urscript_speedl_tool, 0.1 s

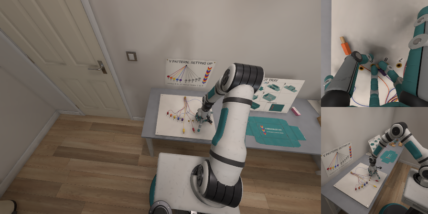R 348 869 493, 6 100 -6, -75 8 66, 20, tips 0 -17 147, 113 -37 129, 11 15 147, -11 14 147, -113 -37 129. Base. Camera 1703, 0 81 59, 100 0 0

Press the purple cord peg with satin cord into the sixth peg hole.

speedl(in_tool([0.015, -0.017, -0.016, 0.00, 0.02, 0.13]), a=5)
rq_move(227)
set_thumb([0.000, 0.016, -0.009])
set_index([-0.025, 0.010, 0.024])
set_middle([-0.012, -0.010, -0.004])
set_ring([0.008, -0.011, -0.002])
set_little([0.031, 0.010, 0.026])
set_base([0.000, 0.000, 0.00])
